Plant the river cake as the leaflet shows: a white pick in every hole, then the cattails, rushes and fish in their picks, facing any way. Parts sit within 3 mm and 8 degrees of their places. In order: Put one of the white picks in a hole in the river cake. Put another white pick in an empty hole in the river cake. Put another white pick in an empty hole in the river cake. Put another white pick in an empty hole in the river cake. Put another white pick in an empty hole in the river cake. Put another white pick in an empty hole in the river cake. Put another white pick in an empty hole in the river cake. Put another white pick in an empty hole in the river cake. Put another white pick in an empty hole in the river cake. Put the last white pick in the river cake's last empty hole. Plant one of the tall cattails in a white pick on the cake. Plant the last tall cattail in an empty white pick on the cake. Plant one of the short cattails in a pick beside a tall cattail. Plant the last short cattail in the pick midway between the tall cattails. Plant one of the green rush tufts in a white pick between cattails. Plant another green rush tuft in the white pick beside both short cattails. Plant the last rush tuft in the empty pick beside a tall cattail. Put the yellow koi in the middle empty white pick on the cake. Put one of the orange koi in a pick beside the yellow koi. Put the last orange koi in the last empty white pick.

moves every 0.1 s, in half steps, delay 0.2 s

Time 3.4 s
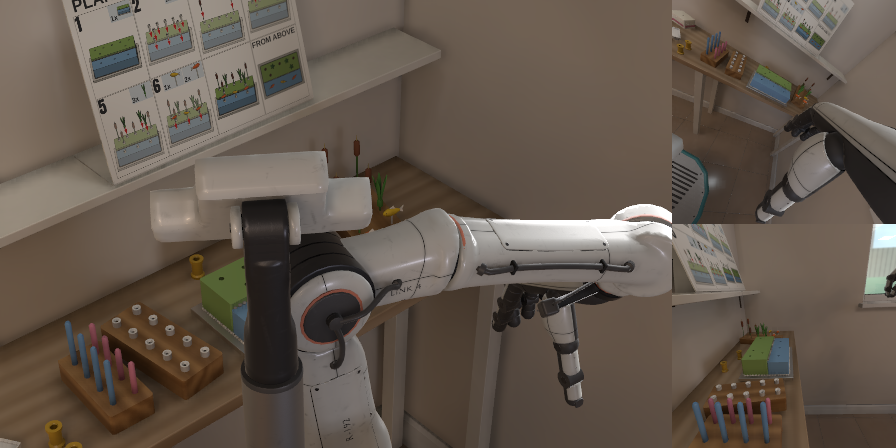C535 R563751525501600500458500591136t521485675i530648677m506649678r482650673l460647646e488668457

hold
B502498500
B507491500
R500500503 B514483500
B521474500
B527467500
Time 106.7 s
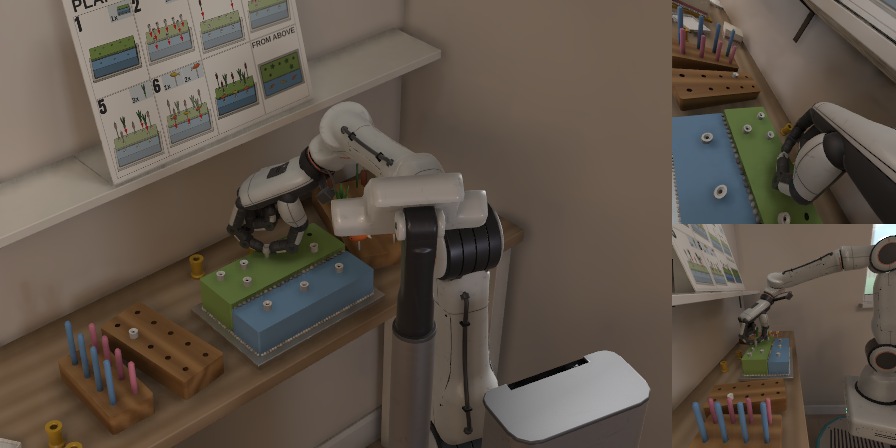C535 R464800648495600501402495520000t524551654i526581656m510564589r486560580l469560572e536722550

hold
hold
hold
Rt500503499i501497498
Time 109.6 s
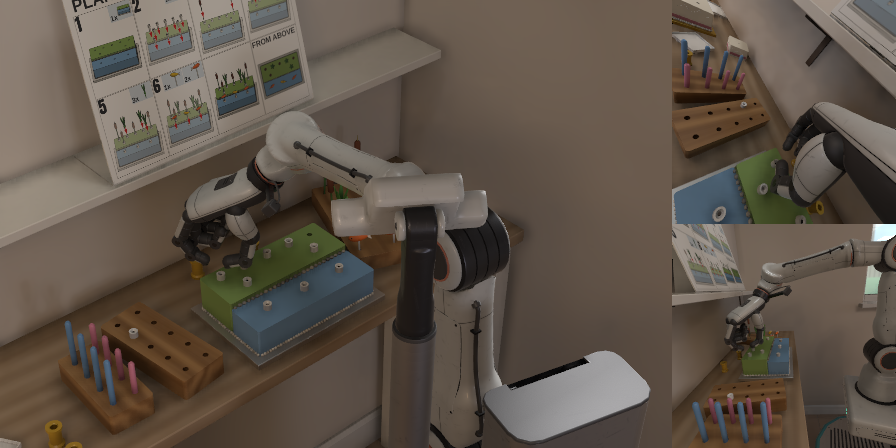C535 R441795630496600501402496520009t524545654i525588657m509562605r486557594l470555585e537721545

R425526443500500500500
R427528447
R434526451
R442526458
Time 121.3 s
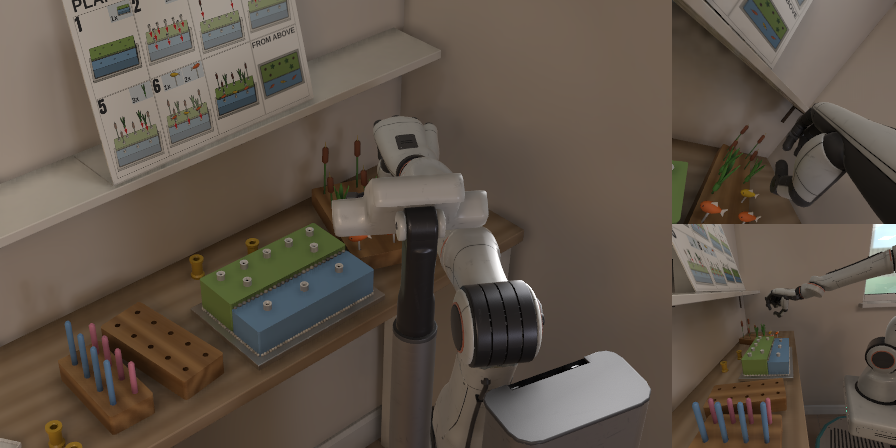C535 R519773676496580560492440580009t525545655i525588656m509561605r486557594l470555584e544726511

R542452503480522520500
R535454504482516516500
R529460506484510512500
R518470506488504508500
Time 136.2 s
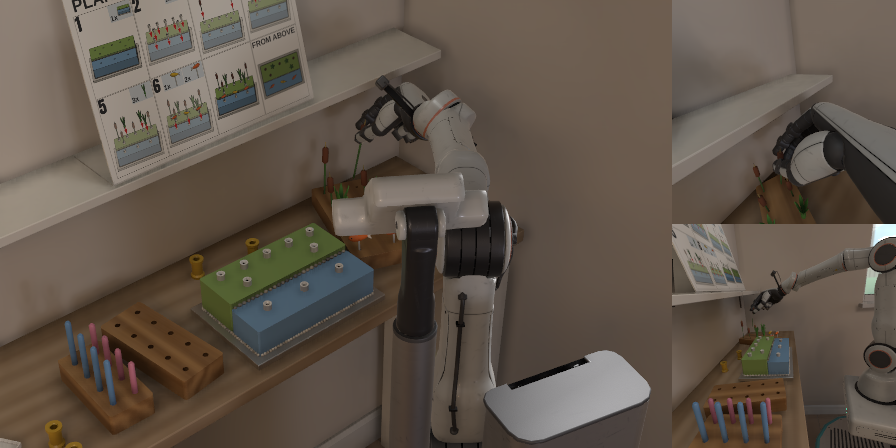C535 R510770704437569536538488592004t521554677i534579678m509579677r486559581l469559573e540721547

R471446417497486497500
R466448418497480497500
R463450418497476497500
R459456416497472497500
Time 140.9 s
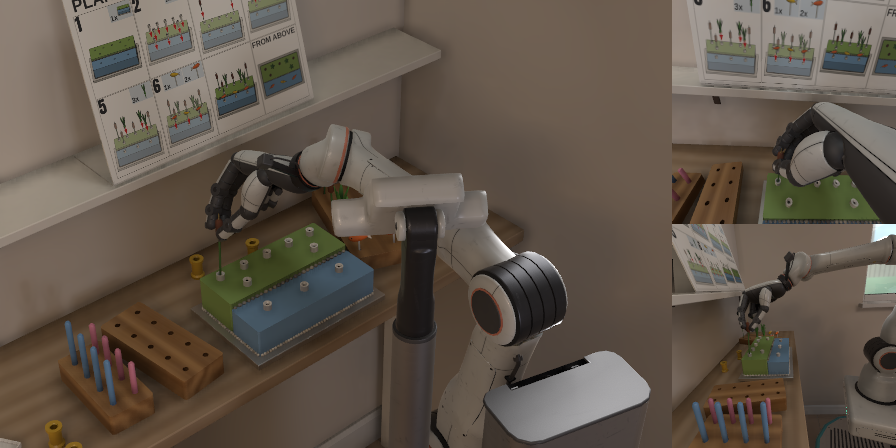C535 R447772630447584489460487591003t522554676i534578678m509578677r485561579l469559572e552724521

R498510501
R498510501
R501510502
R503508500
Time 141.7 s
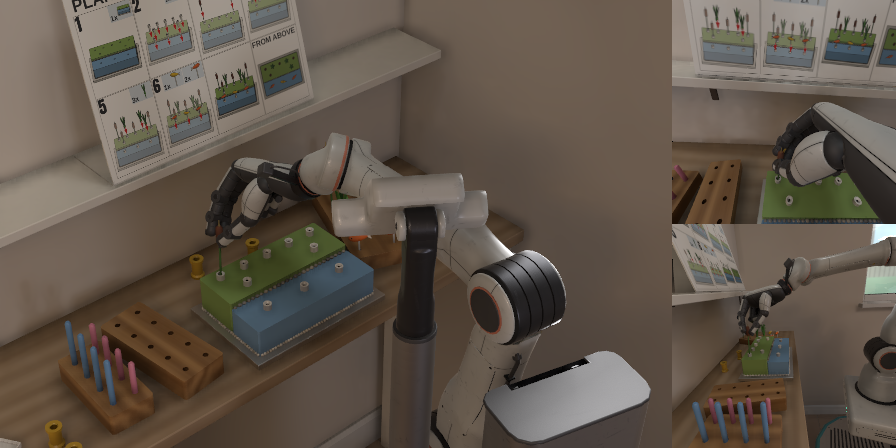C535 R447776631447584490461486591003t522554676i534579678m509578677r485561579l469559572e552724521

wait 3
Rt501505499i499495499m500499500
Rt500501500i500499500m500499500
Rt500499500i500501500m500501500
Rt500499500i500502500m500502500
Rt500498500m500503500
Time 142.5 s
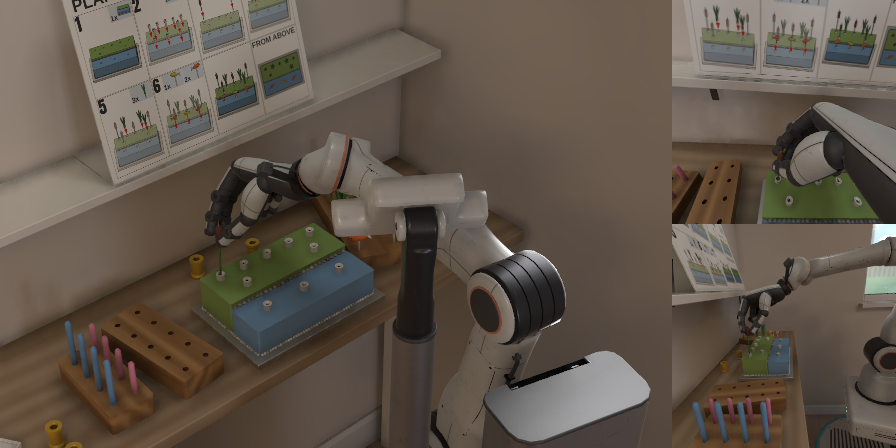C535 R447775631447584490461487591004t522553677i535579678m509578678r485561579l469559572e552724521

Rt500497500i500502500m500503500
Rt500493500i499507499m500508500r500498503l501498503
Rt500490500i499510500m500510500r500499505l500499505
Rr501496507l501497505
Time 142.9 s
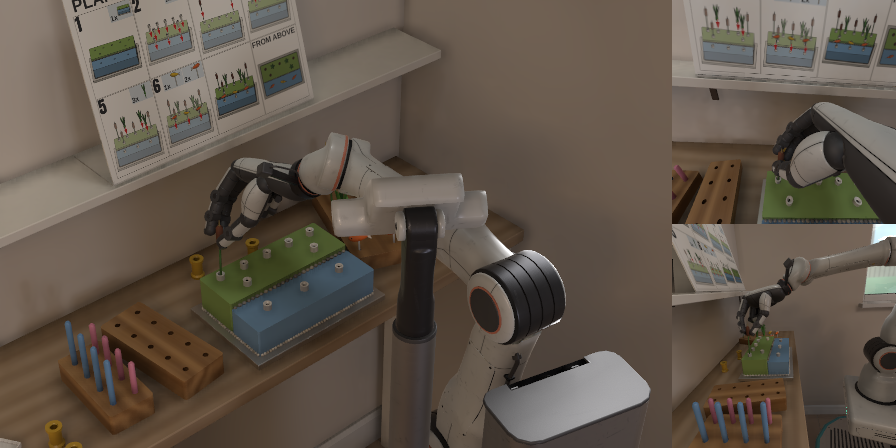C535 R447776631447584490461487591010t522551677i535582678m509582678r485561579l469559572e552724521

Rr500498508l501498507
Rr500500506l501500504
Rr500500506l500501504
Rr500500503l501500502
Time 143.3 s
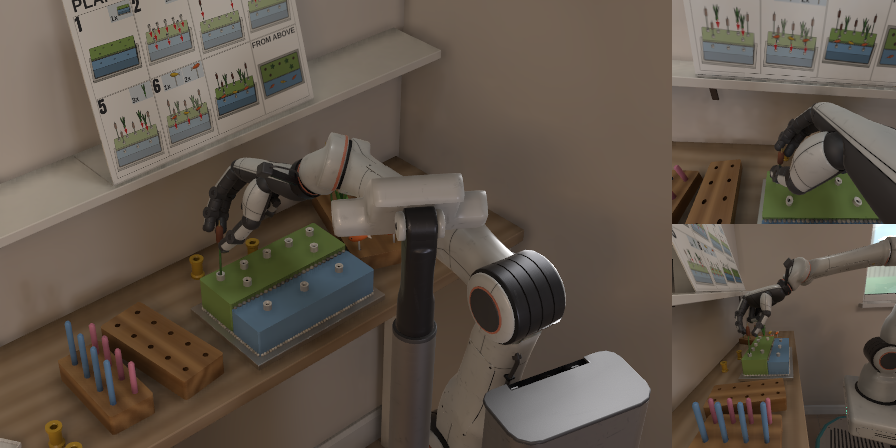C535 R447776631447584490461487591028t522542677i534591678m509591678r486557589l469556580e552724521

Rr500500503l501500502
Rr500500501l501499502
R502498499r500500501
R502496499
R502494499
R504492502
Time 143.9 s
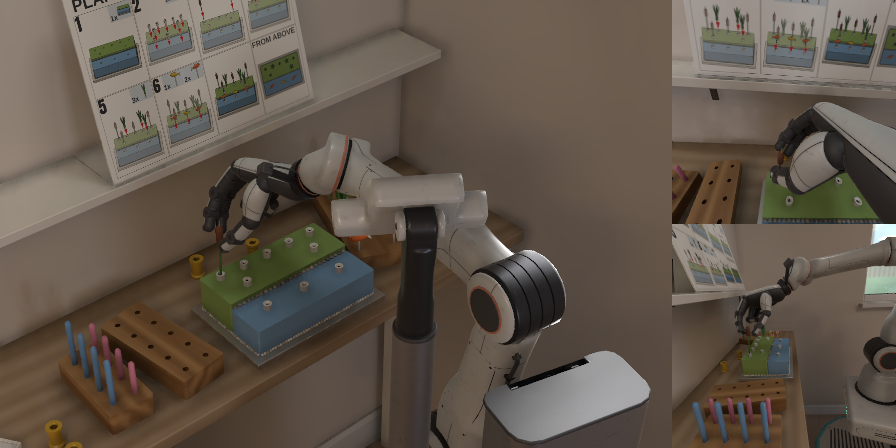C535 R447776631447584490461486591029t522541677i534591678m509591678r486557594l470556584e552724521

R510484502
R518474506
R528462511
R541466523500502500500
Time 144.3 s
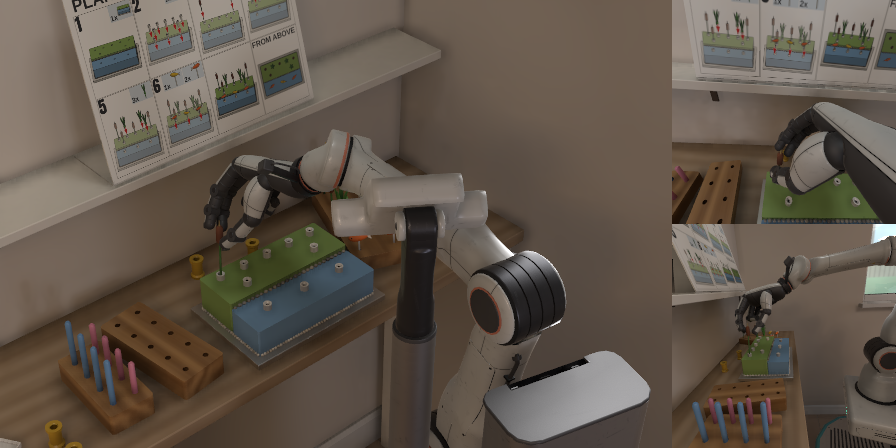C535 R448774631447584489461487591029t522541677i534591678m509591678r486557594l470555584e552724521

R558486545498508501500
R565508563497514503500
R570518572495520504500
R570520572498524504500
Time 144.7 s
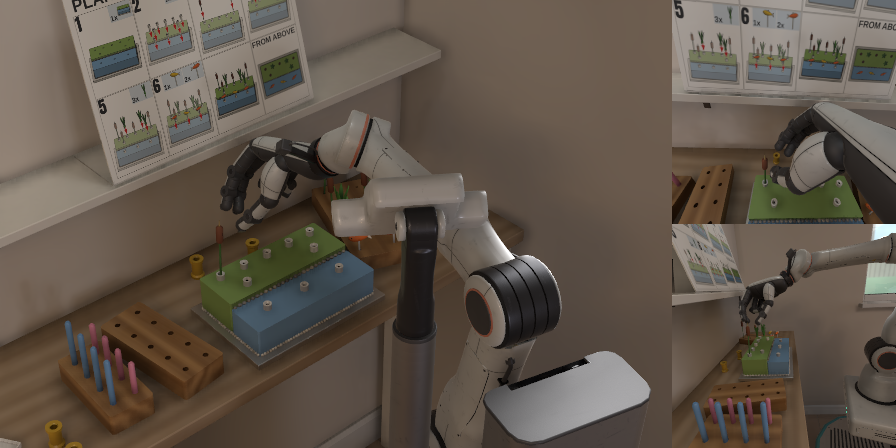C535 R456768636446584491463486592029t522541677i534591678m509591678r486557594l470555584e550724520

R569520570498526504500
R567522572497528503500
R565520576497530503500
R564520577497530503500
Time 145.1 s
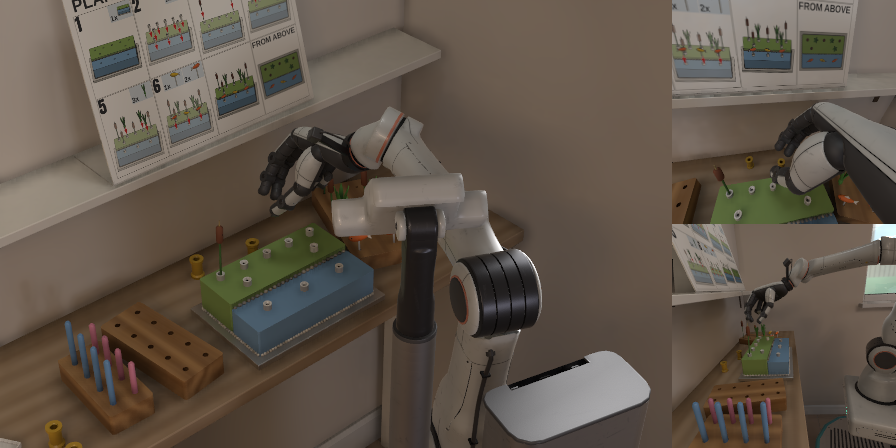C535 R471772652442582498479488597029t522541677i534591678m509591678r486557594l470555584e545723523

R562520578497530503500
R560518578497528503500
R557518581497528503500
R551516583498526501500
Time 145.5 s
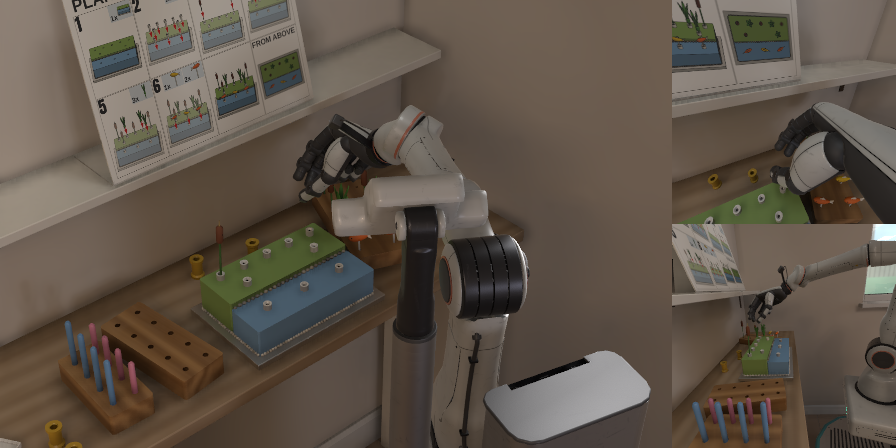C535 R484776669440580507500491600029t522541677i534591678m509591678r486557594l470555584e542722530

R547514589500524503500
R539512591500520503500
R527508596500514500500
R513504589502508499500
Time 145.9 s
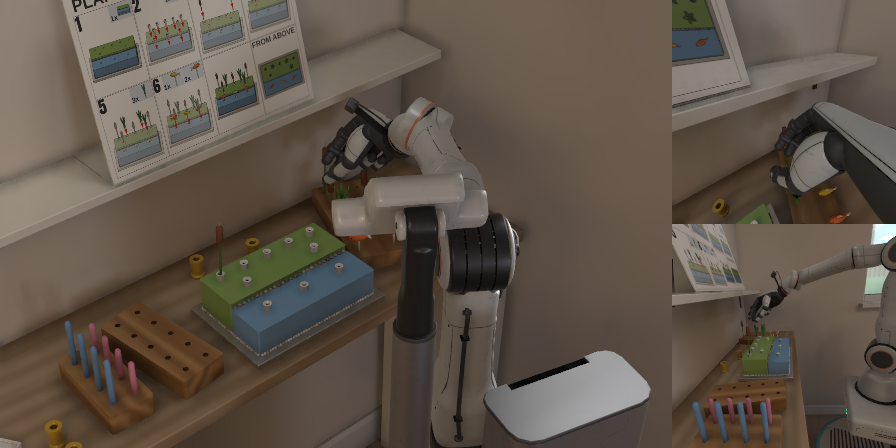C535 R496779688440579515518494598029t522541677i534591678m509591678r486557594l470555584e540721543

R497502574
R488502553503504500500
R483502533
R487500516
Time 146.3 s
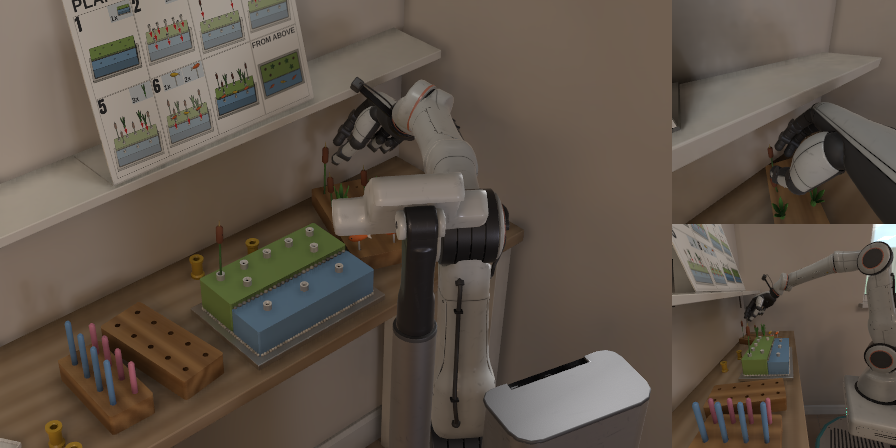C535 R499781707441579518524496597029t522541677i534591678m509591678r486557594l470555584e539723560

hold
R499498498
hold
R499498498
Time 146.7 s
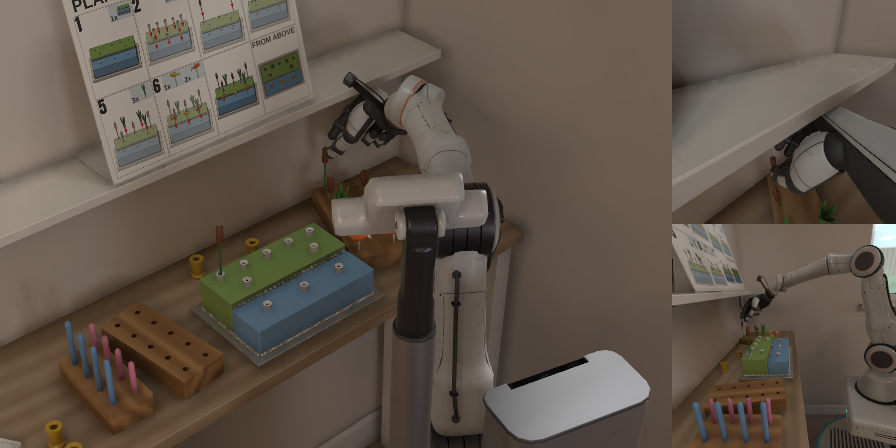C535 R497781712441579519525495597029t522541677i534591678m509591678r486557594l470555584e538724564

R497502500
R491512505
R485524507
R482528507
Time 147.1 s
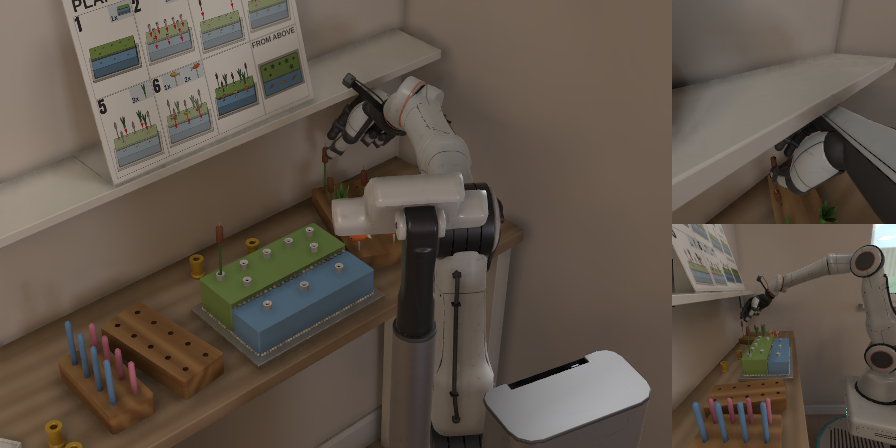C535 R496781712441578520525495597029t522541677i534591678m509591678r486557594l470555584e538724564

R485524505
R489518502
R493512501
hold
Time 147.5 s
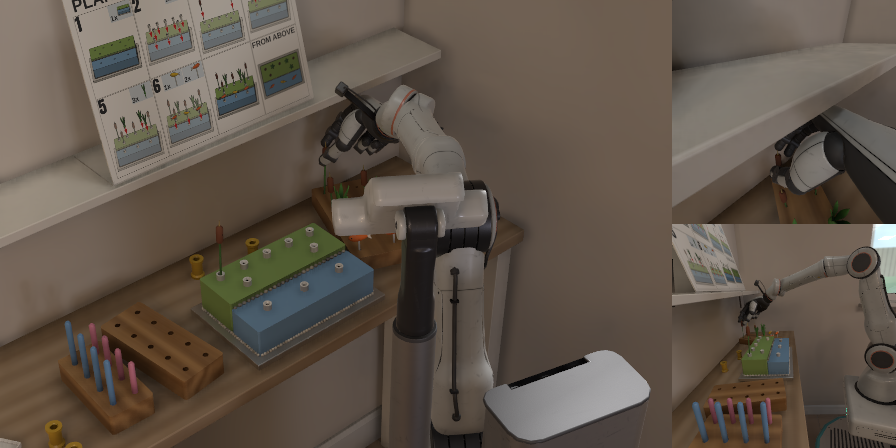C535 R493787714441579519525495597029t522541677i534591678m509591678r486557594l470555584e537725567

hold
hold
hold
hold
R502498496
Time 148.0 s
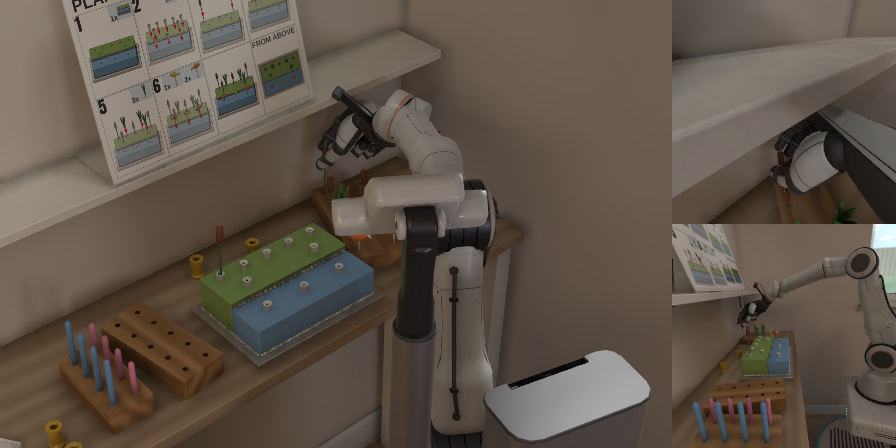C535 R492789714441578520525495597029t522541677i534591678m509591678r486557594l470555584e537726568

R500496494
R500496497
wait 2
Rt500502500i500497500m500499500
Rt500506500i500494500m500496500
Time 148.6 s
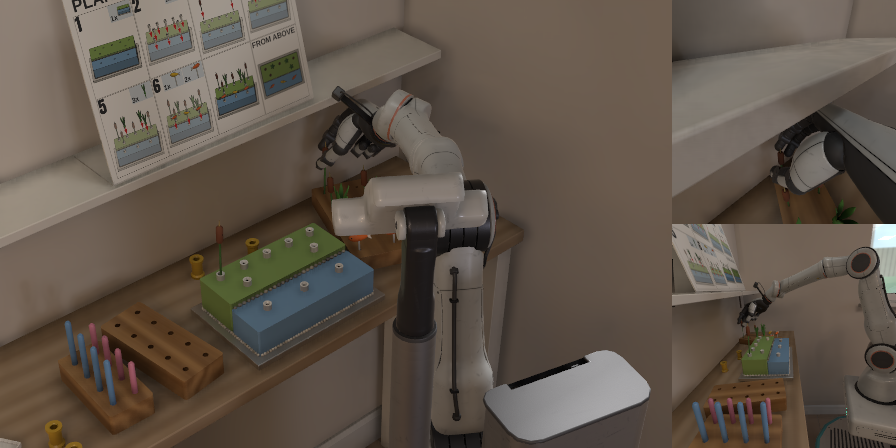C535 R492789714441578520525495597029t522541677i534591678m509591678r486557594l470555584e537725567

Ri500494500
Rt499505500i500493500m500495500
Rt499505500i500494500m500495500
Rt500505500i500493499m500495500
Rt500505500i500493499m500495500
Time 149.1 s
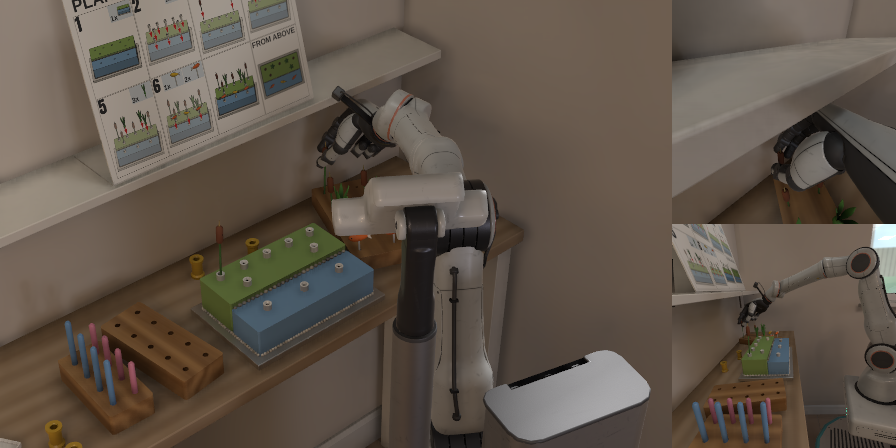C535 R492789714441578520525495597017t522547677i534584679m509587678r486557594l470555584e537725567

Rt500505500i500494500m500495500
Rt500500499i499500500m500495500
Rt500500499m500499500
Rt500506498i499497499m500499499r500500499
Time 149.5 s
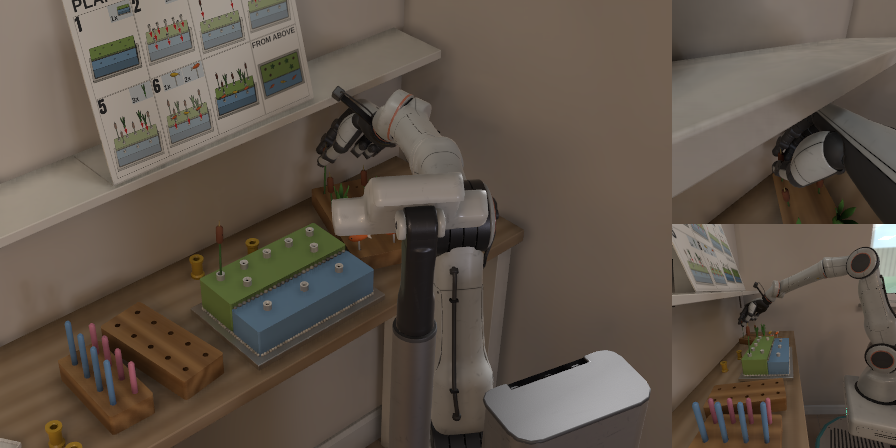C535 R492789714441578520525495597006t521552677i534577678m509581678r486557594l470555584e537725567

R500488497t501511498i500495499m500499499r500500496l500501497
R500476497t501509498l501501496
R502472496501500502500t501508498i499495498m500497498r500500496
R503476495503500503500t501508498m500496498r500500496l501501497
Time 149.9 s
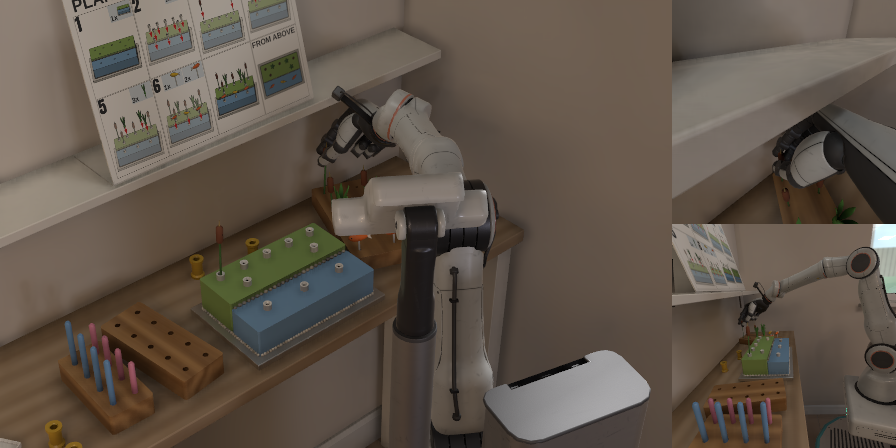C535 R492788714441578520525495597005t521553677i534577678m509580678r486557593l470556583e537725567

R509478489509498508500r500500496l501501497
R516480481516498513500r500501496l500501497
R516482473517500514500t501510497i499494498m500496498r500501496l500501497
R499484459511502509500m500495498r500501496l500501497
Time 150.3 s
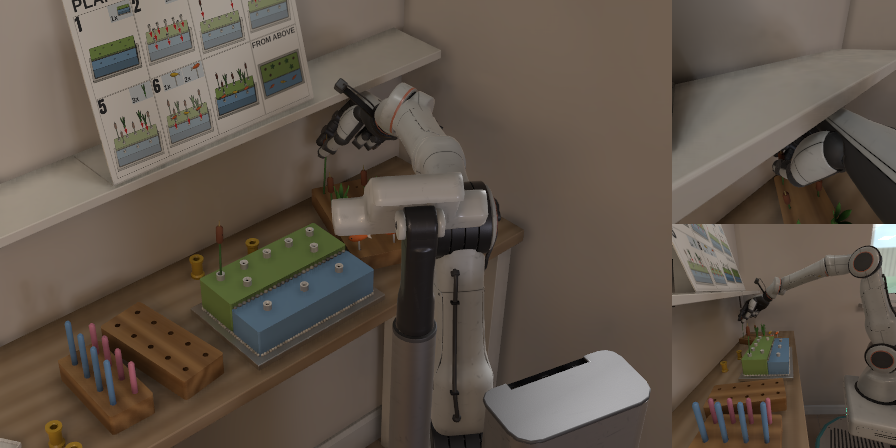C535 R492783713439576521524493597004t521553677i534576678m509580678r486557587l470557579e538725565

R483488441r500501496l500501497
R476486420l500501497
R480480409499494498500m499495498r499501497
R489472411497480497500
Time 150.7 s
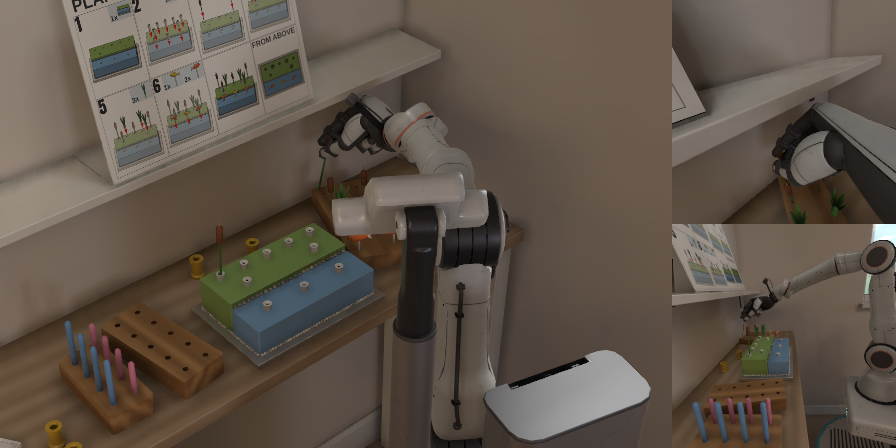C535 R492780705434570528526486596003t521553677i534575678m509580678r486558582l469559575e539722554

R494468420496468495500t502510497r499502499
R500468436498462494500
R501470446498462494500
R501470449498462494500
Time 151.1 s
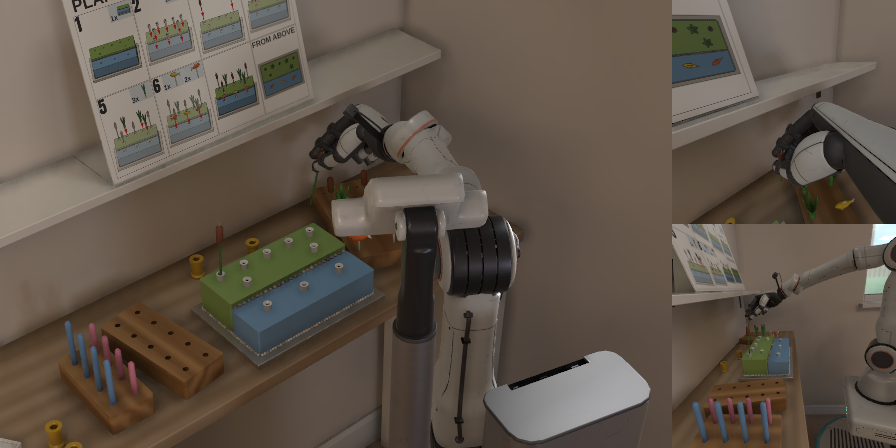C535 R489774686433571520515486598003t521553677i534575678m509580678r486559580l469559573e540721539

R501470449496462495500
R502476451496468495500
R502484453496474495500
R499492462497482497500
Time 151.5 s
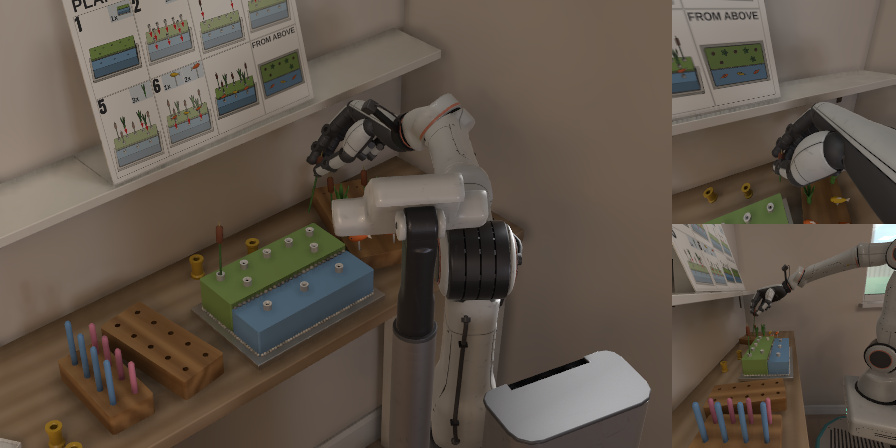C535 R489768673433574502488486598003t522553677i534575678m509580678r485560580l469559573e540721537

R498498473497488500500
R500500484
hold
R503500500499498498500
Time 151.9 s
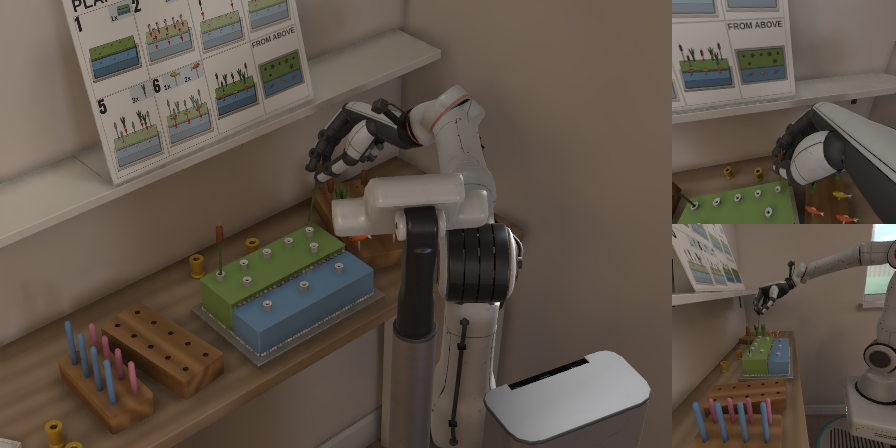C535 R489767665435576493475487596003t522553677i534575678m509580678r485560580l469559573e540721536

R501500502
hold
hold
hold
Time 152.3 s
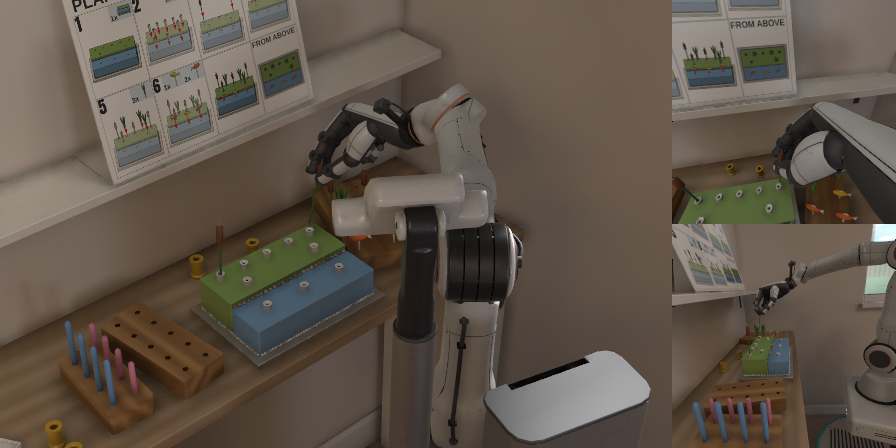C535 R489767664436576492473488596003t522553677i534575678m509580678r485560580l469559573e540721536

R496498495500500497500
R492498494500500494500
R491496492501500492500
R491496492502500490500
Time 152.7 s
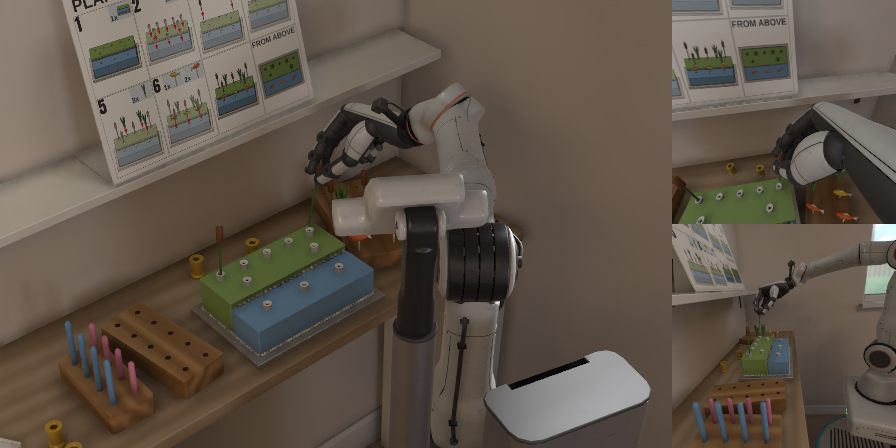C535 R489767664437577491473489596003t522553677i534575678m509580678r485560580l469559573e540721536

R491496492502500490500
R491496492499502490500
R492500494499502493500
R496504495
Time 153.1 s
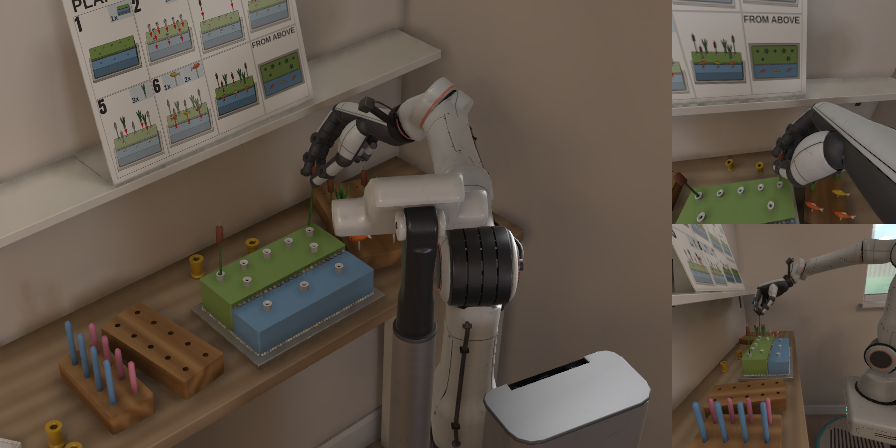C535 R487767662442581492472490596003t522553677i534575678m509580678r485560580l469559573e540721534

R502510499
R500510500
R498512501
R498510501
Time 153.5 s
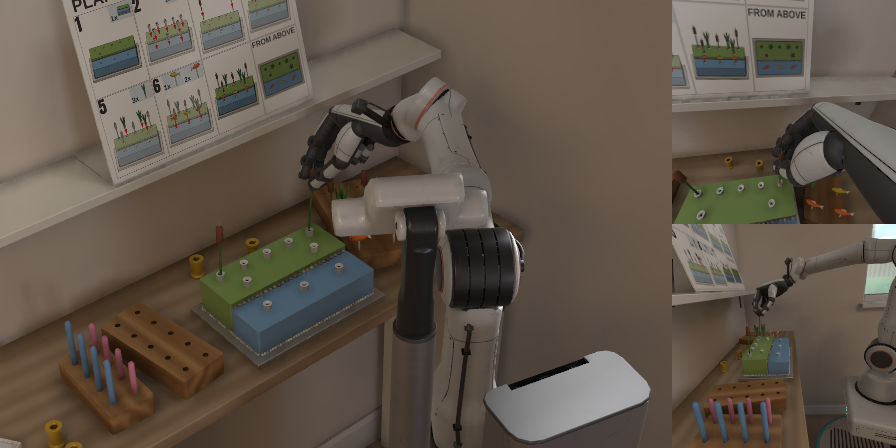C535 R486768662444583492473491596003t522553677i534575678m509580678r485560580l469559573e541721533

R501510502
R500510500
R498510501
R498510501i498494498r500501499
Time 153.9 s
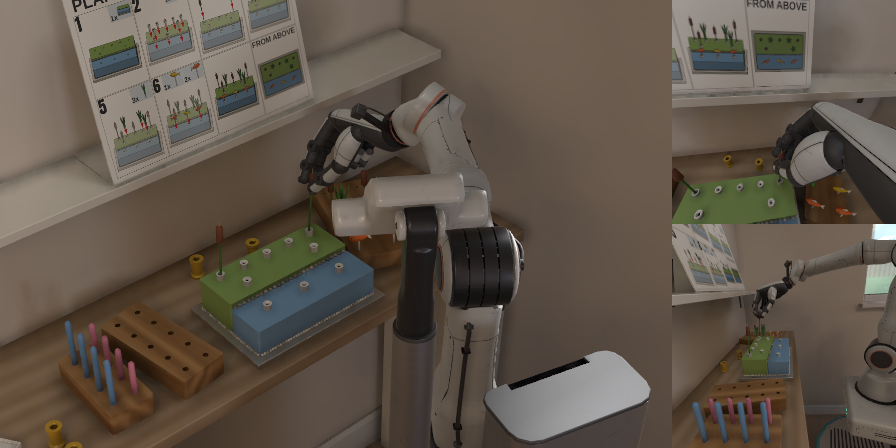C535 R486771662444583492473491596003t522553677i534575678m509580678r485560580l469559573e541721534

R498512501
R498510501
R498510501
R500510500
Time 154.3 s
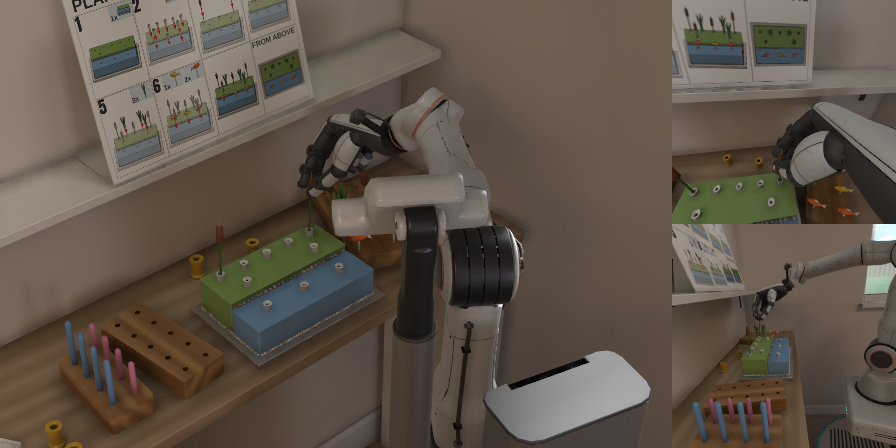C535 R485773663444583492473491596003t522553677i534576678m509579677r486561580l469559572e541721534

R500510500
R500510500
R500508500
hold
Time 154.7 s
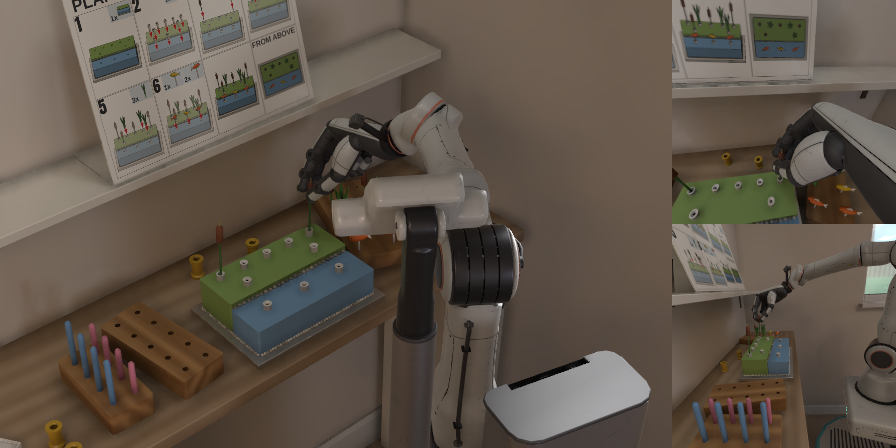C535 R485775663444583492473491596003t522553677i534576678m509579677r486561580l469559572e541721535

hold
Rt501506498i499496498m500498499
Rt500501500i500499500m500499500
Rt500499500i500501500m500501500
Rt500498500i500502500m500502500
Rt500498500i500502500m500503500
Rt500498500i500503500m500503500
Rt500493500i500510500m500508500r500499502l500499502
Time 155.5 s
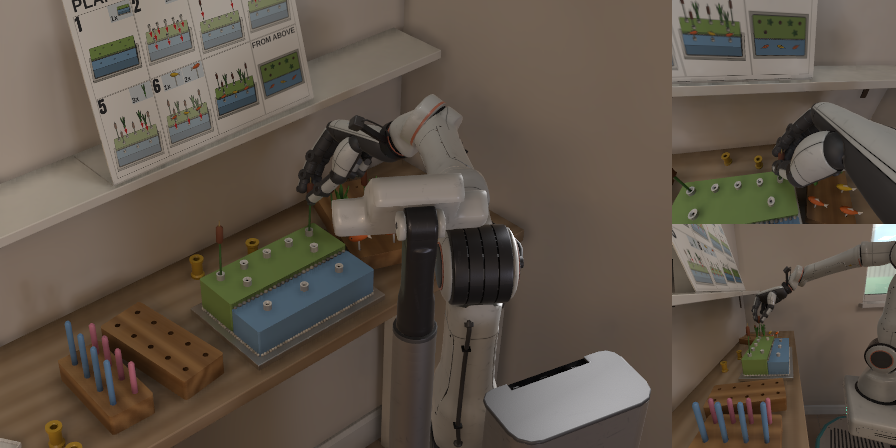C535 R485776663444583492473491596006t522551677i534577678m509580677r486561580l469559572e541721535

Rt500491500i500513500m500510500r500499505l500499505
Rm500507501r500498505l500498505
Rr500498509l502496505
Rr500499506l502497505
